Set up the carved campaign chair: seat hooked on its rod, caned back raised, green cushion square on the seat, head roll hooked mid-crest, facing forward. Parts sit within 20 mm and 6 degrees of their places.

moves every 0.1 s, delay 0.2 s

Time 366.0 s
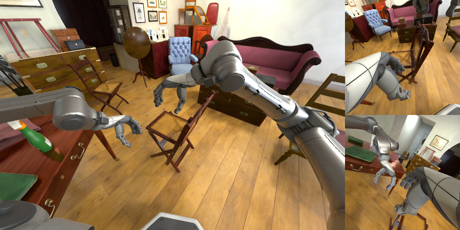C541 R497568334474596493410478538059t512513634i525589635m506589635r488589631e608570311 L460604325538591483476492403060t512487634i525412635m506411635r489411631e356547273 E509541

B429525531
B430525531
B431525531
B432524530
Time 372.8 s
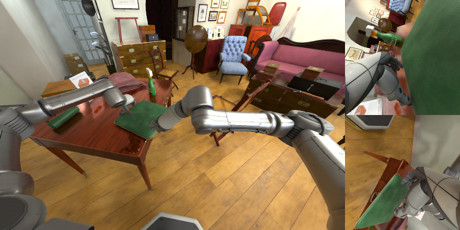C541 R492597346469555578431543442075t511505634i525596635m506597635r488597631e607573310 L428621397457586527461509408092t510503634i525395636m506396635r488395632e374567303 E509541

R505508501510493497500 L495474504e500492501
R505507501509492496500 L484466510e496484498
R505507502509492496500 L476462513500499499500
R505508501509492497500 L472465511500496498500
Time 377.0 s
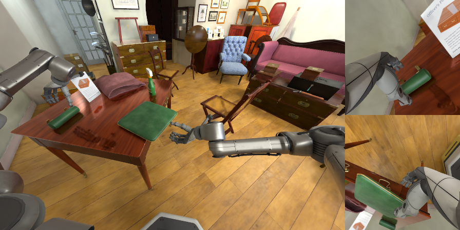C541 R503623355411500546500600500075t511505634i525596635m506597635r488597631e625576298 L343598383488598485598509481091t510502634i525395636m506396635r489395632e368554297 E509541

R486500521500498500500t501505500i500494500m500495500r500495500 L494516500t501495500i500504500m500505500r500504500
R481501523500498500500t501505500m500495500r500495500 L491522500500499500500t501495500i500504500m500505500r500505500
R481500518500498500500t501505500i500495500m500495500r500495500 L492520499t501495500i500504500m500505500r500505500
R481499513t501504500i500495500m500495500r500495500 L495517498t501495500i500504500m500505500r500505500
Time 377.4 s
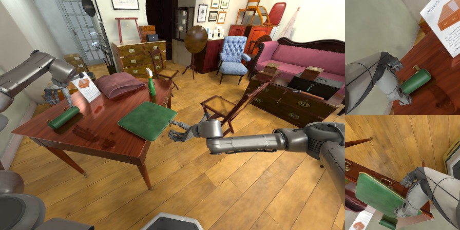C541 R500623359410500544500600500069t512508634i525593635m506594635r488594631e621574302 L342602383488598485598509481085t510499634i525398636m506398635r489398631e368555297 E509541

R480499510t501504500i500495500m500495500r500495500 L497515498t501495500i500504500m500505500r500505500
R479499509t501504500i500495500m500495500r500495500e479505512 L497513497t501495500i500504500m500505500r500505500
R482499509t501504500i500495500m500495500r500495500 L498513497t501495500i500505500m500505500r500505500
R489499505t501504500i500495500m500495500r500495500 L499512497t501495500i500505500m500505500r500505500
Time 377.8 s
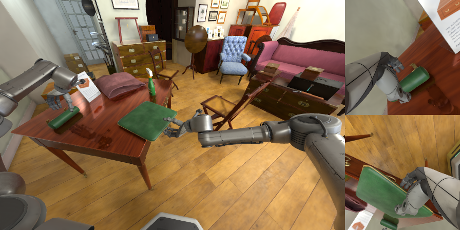C541 R492623366409500542500600500057t513514634i525586635m506587635r488588631e612572308 L339610383488598485598509482073t511493634i525403636m506405635r489404631e368558297 E509541

Rt501504500i500495500m500495500r500495500 L499512497t501496500i500505500m500505500r500505500
Rt501504500i500495500m500495500r500495500 L499512497t501496500i500505500m500505500r500505500
R501499499t501504500i500495500m500495500r500495500 L499511497t501496500i500505500m500505500r500505500
Rt501504500i500495500m500495500r500495500 L500506498t501496500i500505500m500505500r500505500
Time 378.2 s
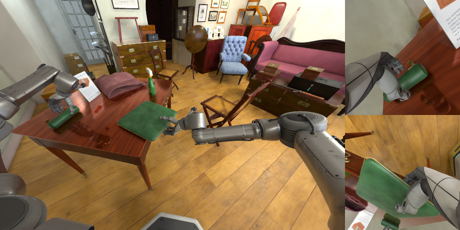C541 R486623368410500543500600500046t513518634i525580635m506581635r488581631e607573310 L338616382488598485598509482061t512487634i525409636m506411635r489410631e368560296 E509541

Rt501504500i500501500m500495500r500495500 L500501498t501496500i500505500m500505500r500505500
Rm500500499r501500500 Lt501497500i500505500m500505500r500505500
Rt501503501m500501500r500501500 Lt501497501i500505500m500501500r500505500
Rt501503501 Lt500497501i500505500m500499500r500505500
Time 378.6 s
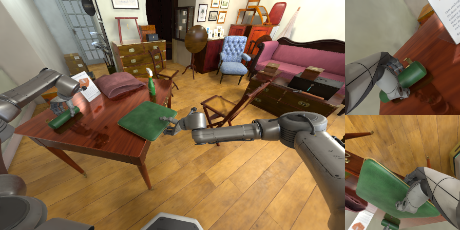C541 R487623368410500543500600500037t514523634i525576636m506576636r488576631e607573310 L338619381488598485598509482051t513483634i525415636m506417635r489416631e368562296 E509541

Rt501504500 Lt500499500i500501500m500501500r500504500
Rt501506500 Lt501483496i499509498m500506498r500503499
Rt501505500 Lt503466490i498518495m500511497r500505499
Rt501504500 Lt505456484i498525493m500513496r500507498
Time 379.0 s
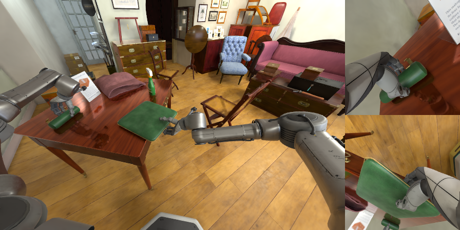C541 R486623368410500543500600500035t515527635i525578635m506578636r489577631e607573310 L338619381488598485598509482047t513481635i525419636m506418636r489421632e368562296 E509541

R500497499t500500499i500499500m500498500 L501496499t504458484i498524493
R500485499t501516495i499490498m500493498r500497499 L501484499t504457484i498526493m500515496
R501471499t503531487i498481495m500489496r500495499 L501469499t504459484r500507499
R501460498t505540480i498475492m500485494r500493498 L503459499501501501500t504461485m499514496r500506499
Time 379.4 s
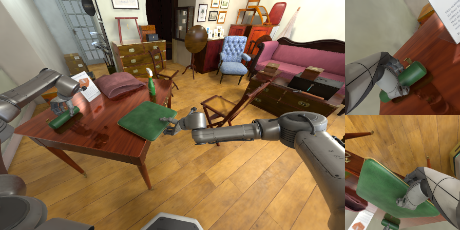C541 R486622368410500543500600500031t515531634i525578635m506578636r488578632e607573310 L338619381488598485598509482038t514476633i525422635m507421635r489423631e368562296 E509541

R501458498t505539481 L506456498500502501500t503461484i497524492r500505499
R502458499501501501500t504538481m499487496 L512458498500504500500t503462484r500505499
R504458499501501501500t504538481r500497500 L519462498500506500500t503462485
R511461500501503501500t504538480i498479494m500489497e508478495 L529467498500510500500t503463485
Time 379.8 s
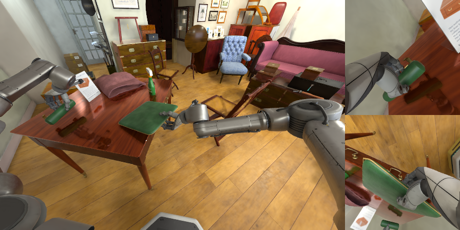C541 R487609368410501543501600499023t516535633i525574634m507575634r488574630e608560311 L339606381487598486598510481032t515473633i525424635m506424635r489427631e367555294 E509541

R518464500501506502500t504538480e515487491 L537471497499513500500t503463485r500504499
R528470500502510502500t504538480r500496500e521496487 L542475497499515500500t502463485
R535474501502513502500t504538480 L545479497500515500500t502463485
R540481502502515502500t504538480 L545481497500515499500t502463485e500499499
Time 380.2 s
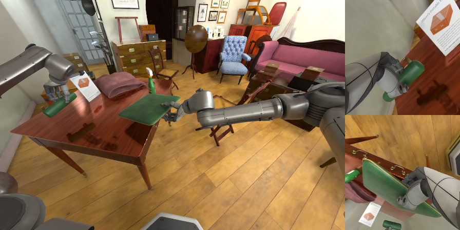C541 R490596368411502546502600499023t516536633i525574634m507575634r488574630e612548310 L348595381486598487595510470031t515472633i524425635m506425635r489428630e366550292 E509541

R542486502502515502500t504538480r500495499 L544482497500515499500t502464485
R543489501502515502500t504538480 L540484497499514500500t501464485
R543489502503516502500t504538480 L534486498499512500500t501464485
R543488502503516502500t504538480 L520491498t501464485
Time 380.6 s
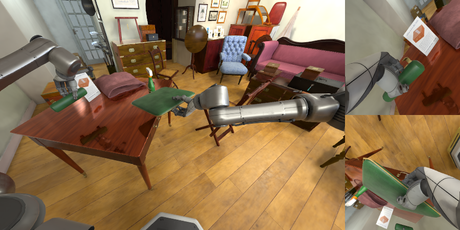C541 R507586370423502564502600499023t516536633i525575634m507575634r488574631e622546303 L367586380483598491585510448031t515472633i524425635m506425635r488428630e365547290 E509541

R543489502502516502500t504538480m499489497 L507495499500502499500t501464485
R542489502502516502500t504538480 Lt501464485
R542489502503516502500t504538480 L500496498t500464485
R542489502503515502500t504538480 Lt500464485
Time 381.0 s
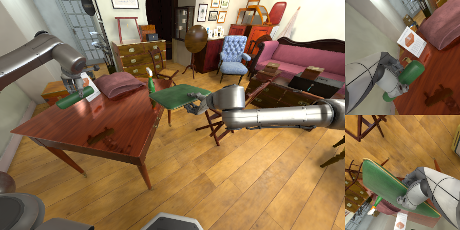C541 R525582372440501580501600500023t516536633i525575634m507575634r488574631e631546295 L376583380482598492579509439031t515472633i524425635m506425635r488428630e365546291 E509541

R543488503503516501500t504538480 Lt500464485
R543489503503516501500t504538480 Lt500464485i499522493
R542489503503516501500t504538480 Lt500464485
R542489503502516501500t504538480m500489498 Lt499464485
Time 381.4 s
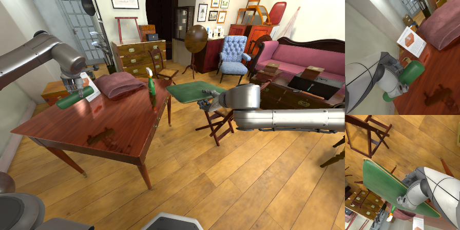C541 R544578374459499591501600501023t516536633i525575634m506575634r488574631e637545288 L376583380483598493579509439031t515472633i524425635m506425635r488428630e365546291 E509541

R542488503502516501500t503538480 Lt499464485
R542488503503516501500t503538480 Lt499464484
R542489503503516501500t503538480 Lt499464484
R542489503503516501500t503538480 Lt499464485
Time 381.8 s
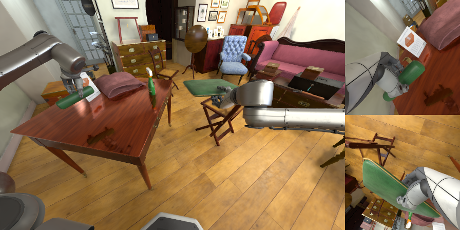C541 R562574377481498598501600502023t516536633i525575634m506575635r488574631e642543282 L376583380483598492579509439031t515472633i525425635m506425635r488428630e365546291 E509541

R541488503503515500500t503538480 Lt499464485
R538489503503514500500t503538480 Lt498464485
R531491502503512500500t503538480 Lt498464485
R518494501502507500500t503538480 Lt498464485
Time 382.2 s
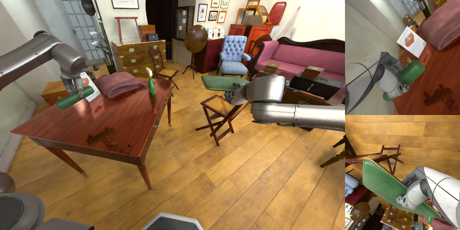C541 R580570379503497600500600503023t516536633i525575634m506575635r488574631e644541277 L376583380483598492579509439030t515472633i525425635m506425635r488428630e365546291 E509541

Rt503538480 Lt498464485
Rt503538480 Lt498464485
Rt503538480 Lt498464485
Rt503538480 Lt498464485
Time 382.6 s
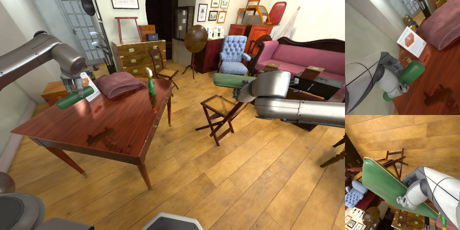C541 R589568380514497599501600503023t516536633i525575634m507575635r488574631e645540276 L376583380483598492579509439030t515472633i525425635m506425635r488428630e364546291 E509541

Rt503538480 Lt497464485
R501497498t503538480 Lt497464485
Rt503538480 Lt497464485
Rt503538480 Lt497464485m500511495
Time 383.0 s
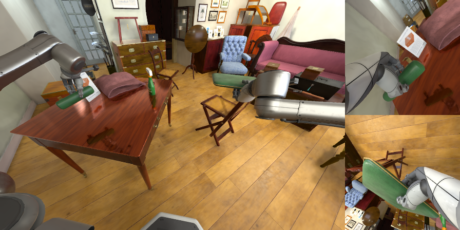C541 R589568380514497599501600503023t516536633i525575634m506575635r488574631e645540276 L376583380483598492579509439030t515472633i525425635m506425635r488428630e365546291 E509541

Rt503538480r501495499 Lt497464485
Rt503538480 Lt497464485
Rt502538480 Lt497464485
Rt502538479 Lt496464485r501504500 B502499502
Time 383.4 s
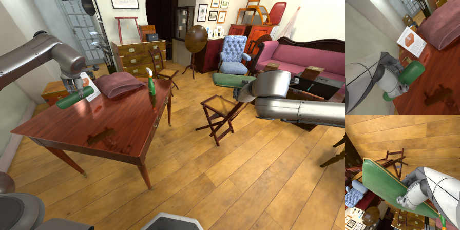C541 R589568380514497599501600503023t516536633i525575634m506575635r489574631e645540275 L376583380483598492579509439030t515472633i526425635m507425635r488428630e365546291 E509541

Rt502538479 Lt496464485 B509494508
Rt502538480 Lt496464485 B518488516
Rt502538480 Lt496464485r500503499 B528481525
Rt502538480 Lt496464485r500502499 B537476533
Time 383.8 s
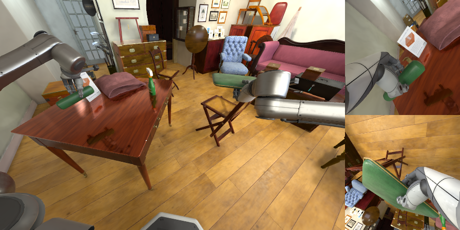C541 R589568380514497599501600503023t516536633i525575634m507575635r489574631e646540276 L376583381483598493579509439030t515472633i526425635m507425635r489428631e365547291 E509541

R501498499t502538480 Lt496464485 B544471540
Rt502538480 Lt496464485r500505499 B550468545
Rt502538480 Lt496464485 B554466549
Rt502538480 Lt496464485 B557464551
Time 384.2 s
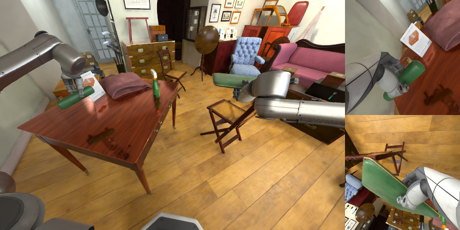C541 R589568380514497599500600503023t516536633i525575634m507575635r489574631e645540276 L376583381483598493579509439030t515472633i526425635m507425635r489427631e365547291 E509541

Rt502538480 Lt495464485r500503499 B558464551
Rt502538480 Lt495464485 B557464551
Rt502538480 Lt495464485 B554466548
Rt502538480 Lt495464485r500505499 B549469544
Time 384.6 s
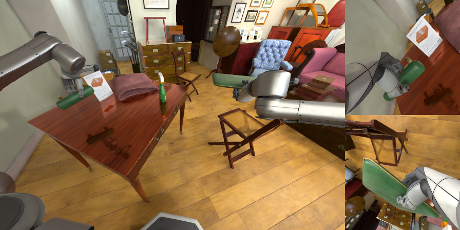C541 R589568380514497599501600503023t516536633i525575634m507575635r489574631e646540281 L376583380483598492579509439030t515472633i526425635m507425635r489428631e366547291 E509541

Rt502538480 Lt495464485 B543473539
Rt502538480 L500497498t495464485 B535477532
Rt502538480 Lt495464485r500503499 B526482524
Rt502538480 Lt495464485 B516489515
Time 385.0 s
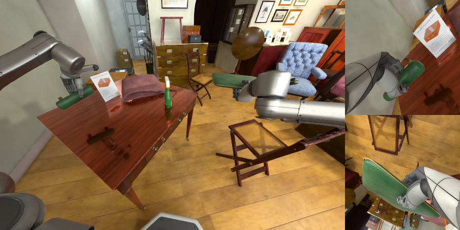C541 R589569379514497599500600503023t516536633i525575634m507575635r489574631e645540275 L376583380483598492579509439030t515472633i526425635m507425635r489428631e364546290 E509541

Rt502538480 Lt495464485
Rt502538480 Lt495464485r500505499
Rt502538480 Lt494464485
Rt502538480 Lt494464485
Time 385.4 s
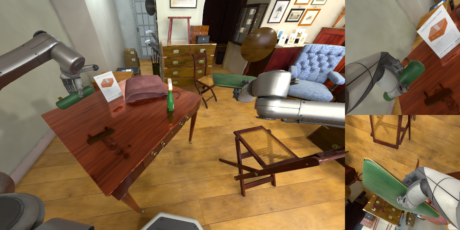C541 R589568379514497599500600503023t516536633i525575634m507575635r489574631e645539275 L376583380483598492579509439030t515472633i526425635m507425635r489428631e364546290 E509541

Rt502538480 Lt494464485r500504499
Rt502538480 Lt494464485r500503499
Rt502538480 Lt494464485
Rt502538480 Lt494464485r500504499
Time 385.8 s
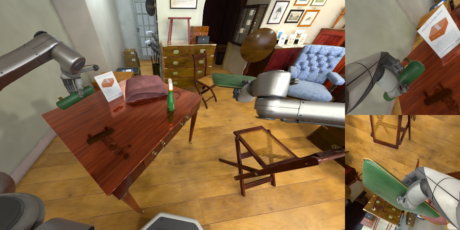C541 R589568380514497599501600503023t516536633i525575634m507575635r489574631e645540275 L376583380483598492579509439030t515472633i526425635m507425635r489428631e365546291 E509541

Rt502538480m500490498 Lt494464485r500505499
Rt502538480 Lt494464485
Rt502538480 Lt494464485r500504499
R501498498500500500500t502538479 Lt494464485r500503499 E491497
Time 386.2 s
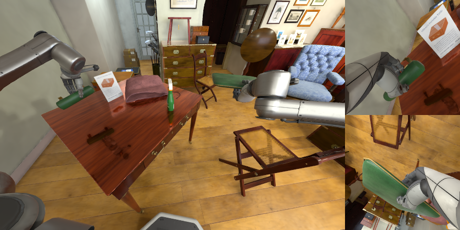C541 R589568380514497599501600503023t516536633i525575634m507575635r489574631e645540276 L376583380483598492579509439030t515472633i526425635m507425635r489428631e365546291 E509541

Rt502538479 Lt493464485 E470489
Rt502538479m499489497 Lt493464485r500504499 E445479
Rt501538480 Lt493464485r500505499 E432474
Rt501538480r500494498 Lt493464485 E441478
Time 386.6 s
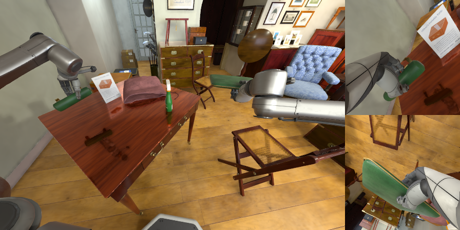C540 R584569382511499599500600501023t516536633i525575634m507575635r489574631e643539280 L371584376483598492581509442030t515472633i526425635m507425635r489428631e362547286 E507540

Rt501538480 Lt493464485
Rt501538480 Lt493464485r500503499
Rt501538480r500495499 Lt493464485
Rt501538480m500490498 Lt493464485r500504499
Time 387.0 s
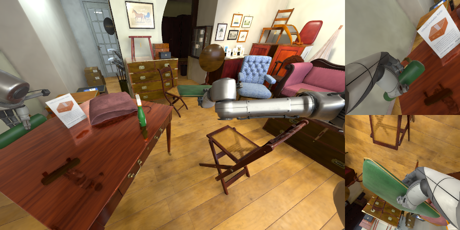C535 R543571396486499599500600501023t516536633i525575634m506575635r489574630e626542312 L338586338486598488592509463030t515472633i526425635m507425635r489428631e352549249 E493535

Rt501538480 Lt493464485m500511496r500505499
Rt501538480 Lt493464485
Rt501538480 Lt492464485
R505506499502503500500t501538480 Lt492464485r500504499
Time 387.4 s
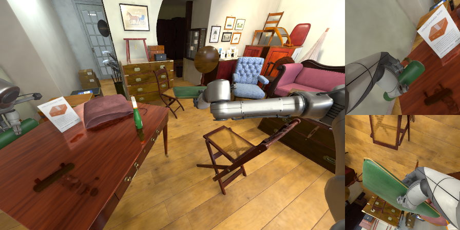C535 R540571397484499599500600501023t516536633i525575634m506575635r489574631e624542314 L336586335486598488593509465030t515472633i526425635m507425635r489428631e352549246 E491534

R512520499503508500500t501538480 Lt492464485i497521494
R519535500503513500500t501538480 Lt492464485
R524544500503516501500t501538480 Lt492464485
R525547500503517500500t501538480 Lt492464485i498521493
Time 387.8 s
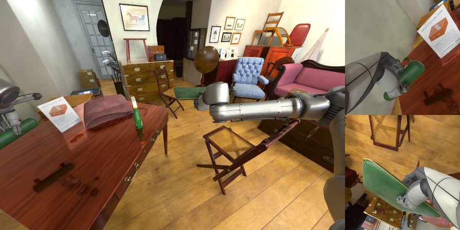C535 R542575397489498599500600502023t516536633i525575634m506575635r489574631e624544315 L336586335486598488593509465030t515472633i526425635m507425635r489428631e352549246 E491534

R525547499503517500500t501538480 Lt492464485
R525547500503517500500t501538480 Lt492464485
R525548500503517500500t501538480 Lt492464484
R525547500503517500500t501538480 Lt492464484
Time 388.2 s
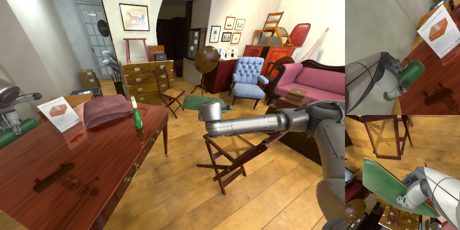C535 R551592398509497600501600503023t516536633i525575634m506575635r489574631e621557318 L336586335486598488593509465030t515472633i526425635m507425635r489428631e352549246 E491534

R525547500502517499500t501538480e487530506 Lt492464485
R526547501502518499500t501538480e485529506 Lt492464485
R526547501502518499500t501538480 Lt492464485
R525548501502517500500t501538480 Lt492464485r501504499
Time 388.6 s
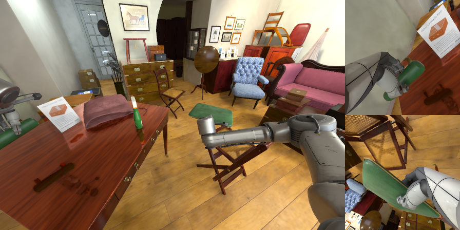C535 R564616398537495593502600504023t516536633i525575634m507575635r489574631e618570320 L336586335486598488593509465030t515472633i526426635m508425635r489428631e352549246 E491534

R525548501502517500500t501538480 Lt492464485
R525548502502517499500t500538480 Lt492464485
R526547502502517499500t500538480 Lt492464485
R524546502502516499500t500538480 Lt492464485
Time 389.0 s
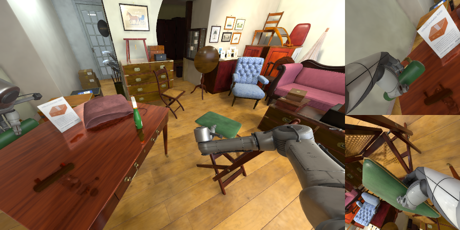C535 R574634399556495582503600504023t516536633i525575634m507575635r489574631e612583321 L336586335486598488593509465030t515472633i526426635m508425635r490428631e352549246 E491534

R522545501502514499500t500538479 Lt492464485
R516541500501510499500t500538479 Lt492464485
R509536500501505500500t500538480 Lt492464485
R504532499501502500500t500538480e481518500 Lt492464485
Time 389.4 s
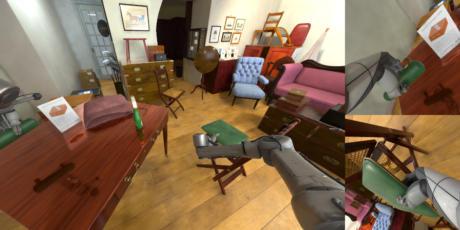C535 R586657400576493564505600505023t516536633i525575634m507575635r489574631e603596320 L336586335486598488593509465030t515472633i526426635m508425635r490428631e352549245 E491534

R501531499t500538479 Lt492464485
R498530498t500538479 Lt492464485
R497528497t500538479 Lt492464485
R498524498t500538479 Lt492464485
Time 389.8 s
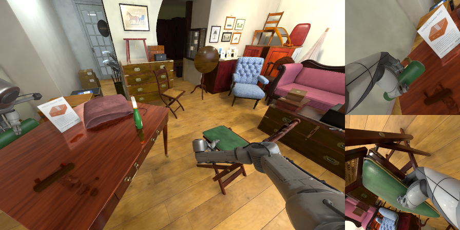C535 R588672400580493560505600505023t516536633i525575634m507575635r489574631e596604319 L336586335486598488593509465030t515472633i526426635m508425635r490428631e352549245 E491534

R499521498t500538480 Lt492464485
R499516498t500538480 Lt492464485
Rt500537480m500488497r500493498 Lt492464485
Rt500537480 Lt492464485
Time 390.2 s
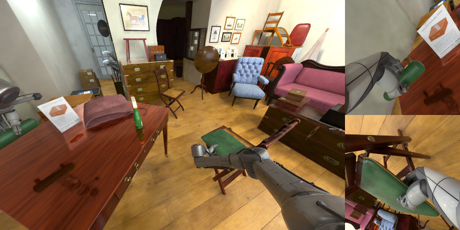C535 R587684399580493560505600505022t516537633i525575635m507576636r489575631e590611317 L336586335486598488593509465030t515472633i526426635m508425635r490428631e352549246 E491534

Rt499536480 Lt492464485
Rt499536480 Lt492464485
R500500499500500500500t499520492i499488497m499494498r500496499 Lt492464485
R500501500t500500501i500500501m500499500r500500501 Lt492464485
Rt500499500i500501500m500501500r500501500 Lt492464485
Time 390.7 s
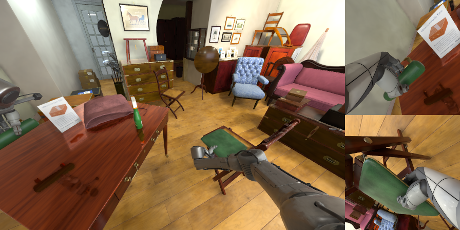C535 R587686399580493560506600505022t517537632i525576635m507576636r489576631e588613317 L336586335486598488593509465030t515472633i526426635m508425635r490428631e352549246 E491534

R501501499r500501500 Lt492464485
R501501499i500501500m500501500r500501499 Lt492464485
R501502499t500502499i500501500m500502500r500502500 Lt492464485
Rt500499499i500505500m500505500r500505500 Lt492464485
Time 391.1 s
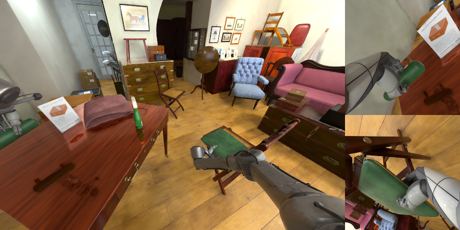C535 R587686399580492560506600505028t516532634i525577635m507577636r489576631e588613317 L336586335486598488593509465030t515472633i526426635m508425635r490428631e352549246 E491534

R500502499t499491500i500509500m500507500r500508500 Lt492464485
R495501496t498485500i500511500m500509499r500510500 Lt492464485
R485500489t497481500i500511500m500510499r500511500 Lt492464485
R477499484i499511500m499510500r500511500 Lt492464485
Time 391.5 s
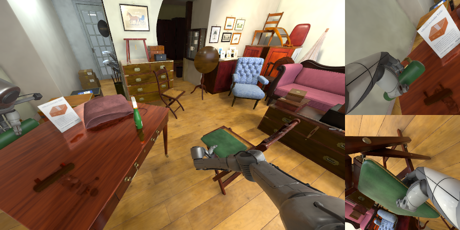C535 R587687399580492560506600505038t515527633i525582635m507582636r489582631e587614317 L336586335486598488593509465030t515472633i526426635m508425635r490428631e352549246 E491534

R473499483t499491500i499510500m499509500r500510500 Lt492464485
R474498483499500501500r500505500 Lt492464485
R475496484498501502500i500502500m500501500 Lt492464485r500505498
R481491487497502505500i500499500r500499500e500495505 Lt492464485
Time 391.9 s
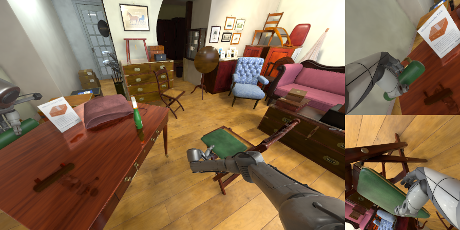C535 R580687395579493560506600505068t512510633i525595635m507593635r489594631e585615316 L336586335486598488593509465030t515472633i526426635m508425635r490428631e352549246 E491534

R490485493495503508500i500497500m500498500r500498500 Lt492464485
R497480497493504511500 Lt492464485r500506498
R499478499492505512500i500497500 Lt492464485
R499479499492504511500r500499500 Lt492464485
